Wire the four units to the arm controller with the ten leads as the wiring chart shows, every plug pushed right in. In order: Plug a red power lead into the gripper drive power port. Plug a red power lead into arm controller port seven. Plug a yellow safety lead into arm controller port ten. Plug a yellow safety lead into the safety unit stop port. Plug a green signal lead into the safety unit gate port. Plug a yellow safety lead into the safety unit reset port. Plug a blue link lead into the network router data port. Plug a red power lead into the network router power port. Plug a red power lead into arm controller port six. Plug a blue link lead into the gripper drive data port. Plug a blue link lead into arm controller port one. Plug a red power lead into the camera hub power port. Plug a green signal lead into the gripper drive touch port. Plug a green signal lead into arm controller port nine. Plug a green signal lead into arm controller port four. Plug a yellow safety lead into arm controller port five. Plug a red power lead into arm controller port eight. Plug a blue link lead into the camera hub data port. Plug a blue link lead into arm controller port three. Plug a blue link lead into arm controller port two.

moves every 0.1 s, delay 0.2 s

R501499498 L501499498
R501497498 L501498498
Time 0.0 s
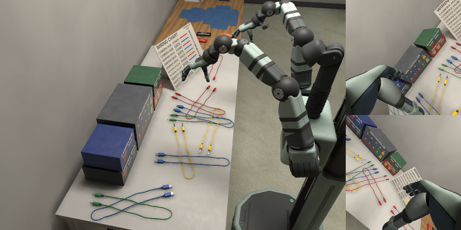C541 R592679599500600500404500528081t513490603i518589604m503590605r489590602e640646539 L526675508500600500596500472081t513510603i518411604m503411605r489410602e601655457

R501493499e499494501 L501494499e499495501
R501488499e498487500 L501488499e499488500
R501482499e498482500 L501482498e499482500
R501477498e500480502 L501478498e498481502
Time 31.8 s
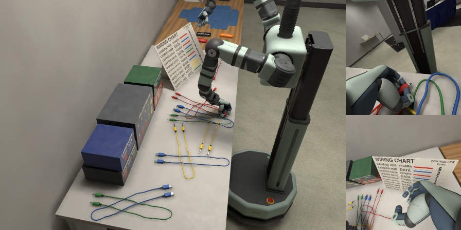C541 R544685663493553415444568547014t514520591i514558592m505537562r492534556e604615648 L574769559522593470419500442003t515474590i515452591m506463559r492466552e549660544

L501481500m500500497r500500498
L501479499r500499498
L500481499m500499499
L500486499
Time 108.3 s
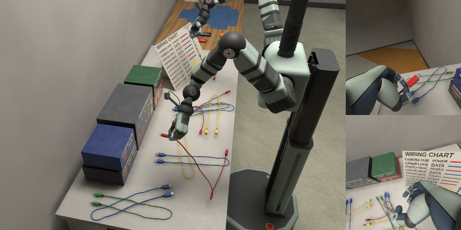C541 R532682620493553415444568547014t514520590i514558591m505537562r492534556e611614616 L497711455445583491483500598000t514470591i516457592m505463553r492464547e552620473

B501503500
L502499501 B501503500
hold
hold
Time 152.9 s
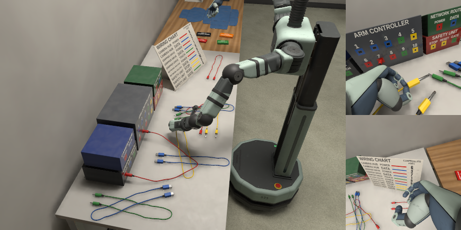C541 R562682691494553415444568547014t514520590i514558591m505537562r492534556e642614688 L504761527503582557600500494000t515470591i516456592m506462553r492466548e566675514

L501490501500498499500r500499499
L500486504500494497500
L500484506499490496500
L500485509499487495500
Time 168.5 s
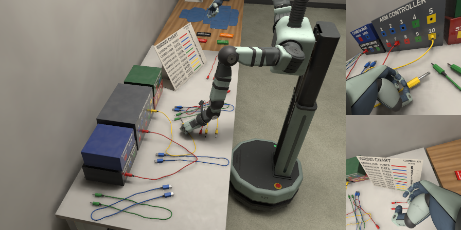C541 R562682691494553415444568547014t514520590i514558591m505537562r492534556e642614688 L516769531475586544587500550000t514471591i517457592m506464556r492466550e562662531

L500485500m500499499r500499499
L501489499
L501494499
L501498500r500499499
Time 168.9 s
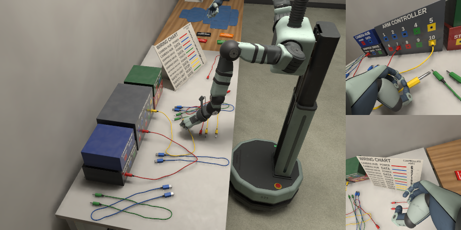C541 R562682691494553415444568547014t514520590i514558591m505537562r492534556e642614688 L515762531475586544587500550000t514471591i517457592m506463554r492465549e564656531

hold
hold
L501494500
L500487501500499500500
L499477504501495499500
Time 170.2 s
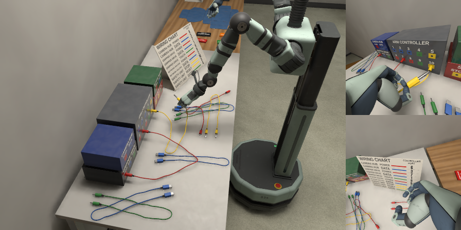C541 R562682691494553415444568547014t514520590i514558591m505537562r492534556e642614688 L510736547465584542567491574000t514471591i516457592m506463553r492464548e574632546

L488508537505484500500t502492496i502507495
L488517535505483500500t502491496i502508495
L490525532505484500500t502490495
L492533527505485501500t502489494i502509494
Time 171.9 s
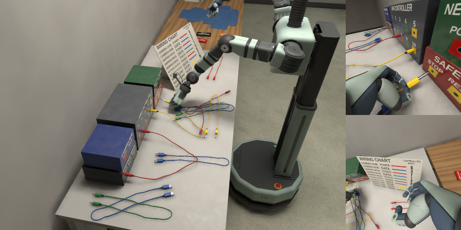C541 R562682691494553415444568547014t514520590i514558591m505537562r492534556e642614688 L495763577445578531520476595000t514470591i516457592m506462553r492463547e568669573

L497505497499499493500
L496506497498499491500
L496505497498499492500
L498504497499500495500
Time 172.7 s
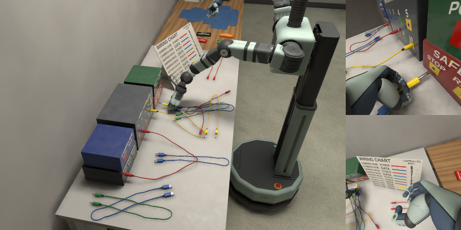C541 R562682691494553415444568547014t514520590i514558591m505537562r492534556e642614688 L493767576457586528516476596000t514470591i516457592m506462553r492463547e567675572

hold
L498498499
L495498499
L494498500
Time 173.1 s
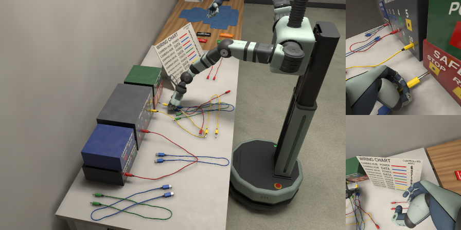C541 R562682691494553415444568547014t514520590i514558591m505537562r492534556e642614688 L493767576457586528516476596000t514470591i516457592m506462553r492463547e567675572

L495498500
L496498500
L497499500500500500500
hold
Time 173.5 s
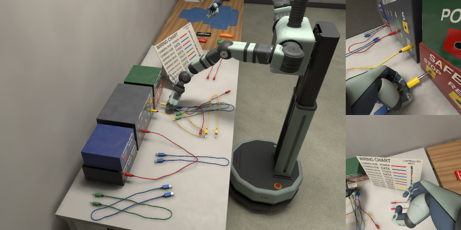C541 R562682691494553415444568547014t514520590i514558591m505537562r492534556e642614688 L490767577457586528516476596000t514470591i516457592m506462553r492463547e567678572

hold
hold
hold
hold
L501499498
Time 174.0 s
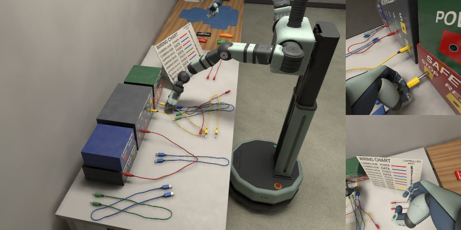C541 R562682691494553415444568547014t514520590i514558591m505537562r492534556e642614688 L489767577457586528516476596000t514470591i516457592m506462553r492463547e568679573

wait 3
L501497499
L501495499500499501500
L501494499501499503500
L501493500t502492496i502507496
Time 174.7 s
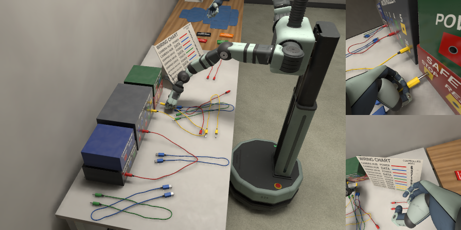C541 R562682691494553415444568547014t514520590i514558591m505537562r492534556e642614688 L489766577457586528515477596000t514470591i516457592m506462553r492463547e567678572

L500493500500500502500t501494497i501505497
L500494500500499502500
hold
L501498499501500501500m500501501r500501501
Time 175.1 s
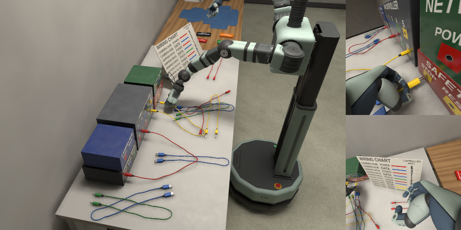C541 R562682691494553415444568547014t514520590i514558591m505537562r492534556e642614688 L489764577454584528515477596000t514471591i516457592m506462553r492463547e567676573

hold
hold
hold
Li501506496
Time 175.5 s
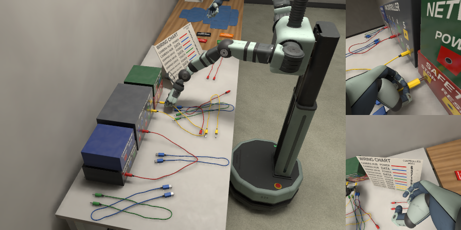C541 R562682691494553415444568547014t514520590i514558591m505537562r492534556e642614688 L489763577453583528515476596000t514471591i516457592m506463553r492464548e567675573

Lm500499499r500499499
hold
L501500499t502490495i502510494m499500500
L499500500t503485492i503513491m500500501r500501501
L496499501t503485491i503514490r500501500
L494498501t503484491
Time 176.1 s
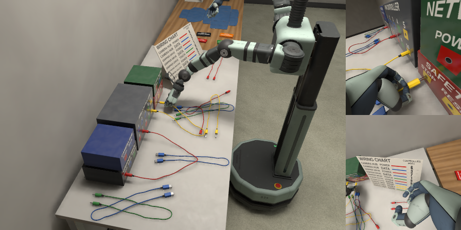C541 R562682691494553415444568547014t514520590i514558591m505537562r492534556e642614688 L488763577453583528515476596000t514470591i516457592m505462553r492463547e567675573

L492498502t503482489i504516487m500500499
L491499502t503480487i504518485
L492499501t504478485i505519483r500499500
L492498501i505520482
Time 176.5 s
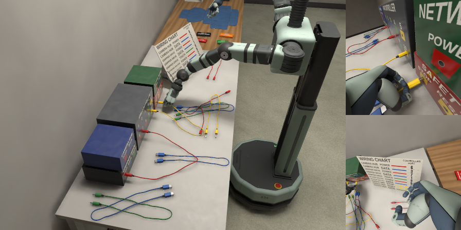C541 R563682691494553415444568547014t514520590i514558591m505537562r492534556e642614688 L486764578453584528515476596000t513470591i516456592m506462553r492464547e568679573

L492498502
hold
hold
hold
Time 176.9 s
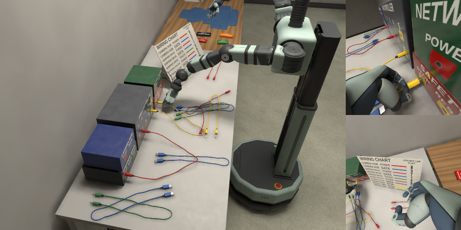C541 R563682691494553415444568547014t514520590i514558591m505537562r492534556e642614688 L485763578453584528515476596000t513470591i516456592m506462552r492463547e568682573

hold
hold
L496498500
L495497501
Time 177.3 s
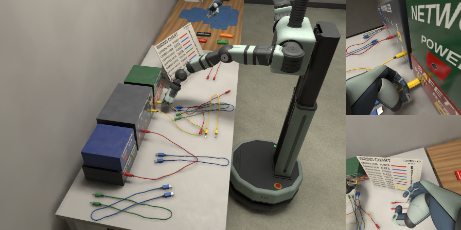C541 R563682691494553415444568547014t514520590i514558591m505537562r492534556e642614688 L484763578453584528515476596000t513470591i516456592m506462552r492463547e568683573

L493497501
L492497501
L493497502
L491496502
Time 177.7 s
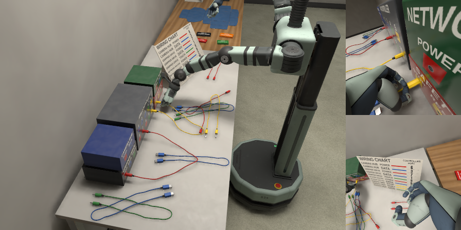C541 R563682691494553415444568547014t514520590i514558591m505537562r492534556e642614688 L483763578453584528515476596000t513470591i516456592m506462552r492463547e569685573

hold
hold
hold
hold
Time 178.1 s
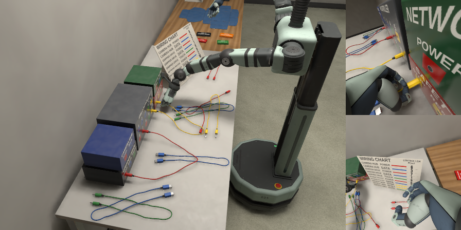C541 R563682691493553415444568547014t514520590i514558591m505537562r492534556e641614688 L483763578454584528514476596000t513470591i516456592m506462552r492463547e569688573

L496498499
L501499499t505478485i505520483
L502499499t504484490i503513489m500500502r500501502
Lt502498497i500499497m500501506r500502505
Lt501508500i498487499m500500506r500501506
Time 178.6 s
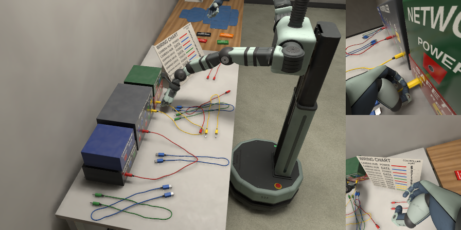C541 R562683691494553415444568547014t514520590i514558591m505537562r492534556e641615688 L483763579453583528515476596000t513470591i516456592m506462552r492463547e568684573

Lt501510500i498486500m500501507r500502506
L502499498t500511501i498487501r500501504
Lt500505500i499495500
Lt500501500i500499500
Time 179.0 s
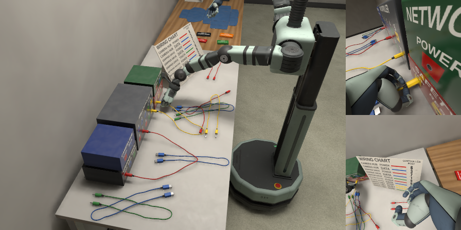C541 R562682691494553415444568547014t514520590i514558591m505537562r492534556e642614688 L483763579453583528515476596011t514477590i514444591m506463560r492466554e568683573

L502498498m500500501
L505495497
L508490496
L514483494
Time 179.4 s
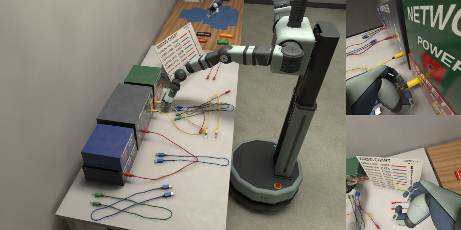C541 R562682691494553415444568547014t514520590i514558591m505537562r492534556e642614688 L483763579453583528515476596015t514480590i514441591m506464562r492466555e568683573

L519476491
L521470488498503498500
L521468485497506497500
L521469479496508495500
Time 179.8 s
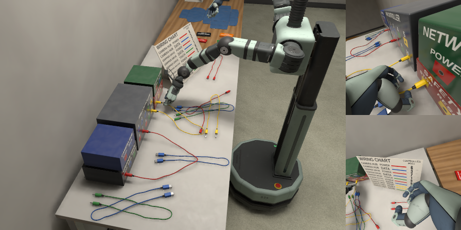C541 R562682691494553415444568547014t514520590i514558591m505537562r492534556e642614688 L490755576453584528516477596015t514480590i514441591m506464562r492466555e567662570

L523472473494511494500
L525477467493512494500
L526484465493511494500
L528491462494511495500
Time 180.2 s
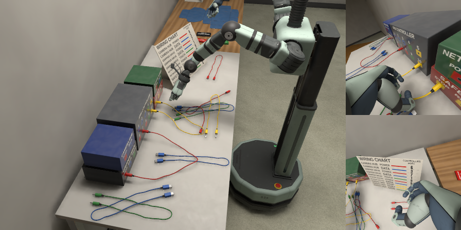C541 R562682691494553415444568547014t514520590i514558591m505537562r492534556e642614688 L498743568461588528527482595015t514480590i514441591m506464562r492466555e569647565

L529497460493512495500
L529502460492512496500e504487488
L530508461492512496500
L527514464492513496500
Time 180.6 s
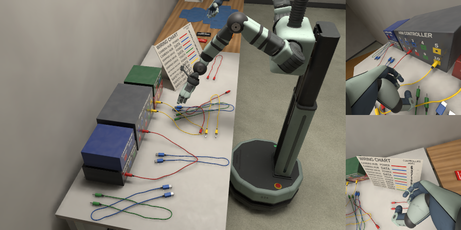C541 R562682691494553415444568547014t514520590i514558591m505537562r492534556e642614688 L511739552473593524542489590015t514480590i514441591m506464562r492466555e573635557

L523519470492512497500
L516518478493509498500
L509512487495507499500
L505506494
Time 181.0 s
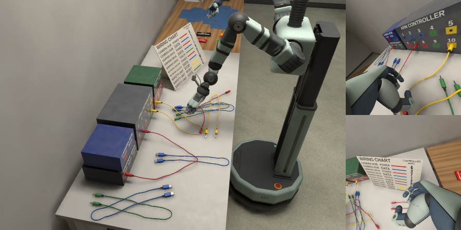C541 R562682691494553415444568547014t514520590i514558591m505537562r492534556e642614688 L524746535483597515560498580015t514480590i514441591m506464562r492466555e571636552

hold
hold
hold
hold
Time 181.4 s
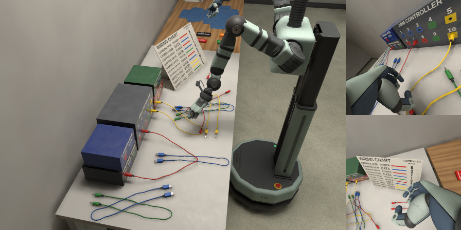C541 R562682691494553415444568547014t514520590i514558591m505537562r492534556e642614688 L525749533484598513563500578015t514480590i514441591m506464562r492466555e571637552

hold
L500500500
L500501500
hold
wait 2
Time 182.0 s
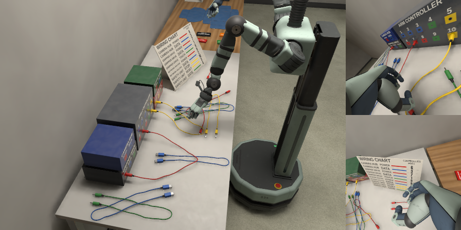C541 R562682691494553415444568547014t514520590i514558591m505537562r492534556e642614688 L525749533484598513563500578015t514480590i514441591m506464562r492466555e570637552

B500496500
B500485500
B500471500
B500462500
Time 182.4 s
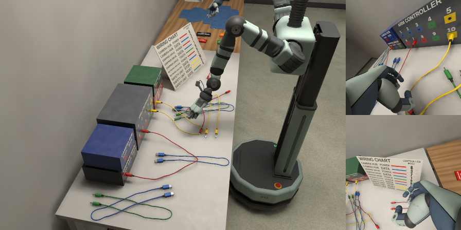C541 R562682692494553416444568547014t514520590i514558591m505537562r492534556e642614689 L525749533484598513563500578015t514480590i514441591m506464562r492466555e571638552

B500461500
B500469500
B500484500
hold
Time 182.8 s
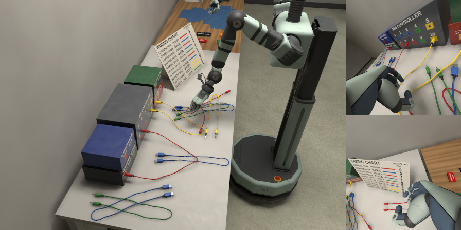C541 R566683710493552415444569547014t514520590i514558591m505537562r492534556e645614704 L529748551484598512563501578015t514480590i514441591m506464562r492466555e574637567

hold
hold
hold
hold
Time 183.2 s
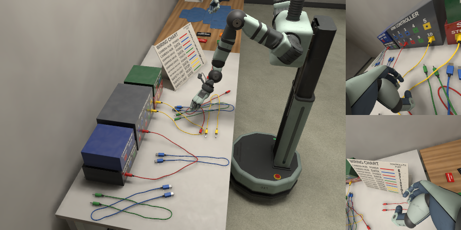C541 R566682708494554416444568547014t514520590i514558591m505537562r492534556e646613707 L529750550484598513563500578015t514480590i514441591m506464562r492466555e574638570

hold
hold
hold
L500504496
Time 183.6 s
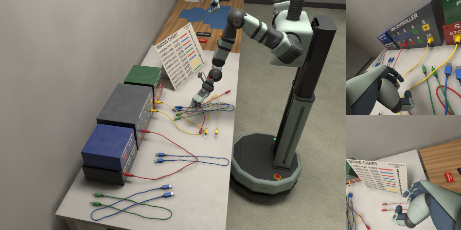C541 R566683711494553415444568547014t514520590i514558591m505537562r492534556e646614707 L529749552484598513563501578015t514480590i514441591m506464562r492466555e574638571

L500507497
L500509498
L501511498
L501510498
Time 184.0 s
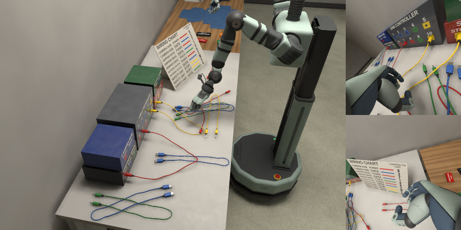C541 R566682710494553415444568547014t514520590i514558591m505537562r492534556e646614707 L529751551484598513563500578015t514480590i514441591m506464562r492466555e574639571

L501508498
L501504498
hold
hold
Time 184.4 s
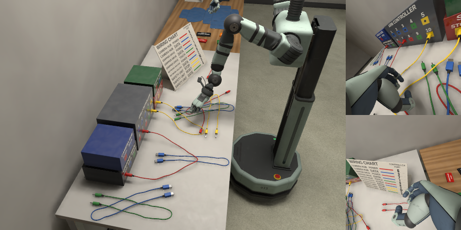C541 R566682710494553415444568547014t514520590i514558591m505537562r492534556e646614707 L529755551484598513563500578015t514480590i514441591m506464562r492466555e572643570

hold
L500503493t500497500i500503500
L498508485i500503499
L496513478t501491497i501509497m500500498r500500498
L495515475t501499500i500501500m499500500r500500501
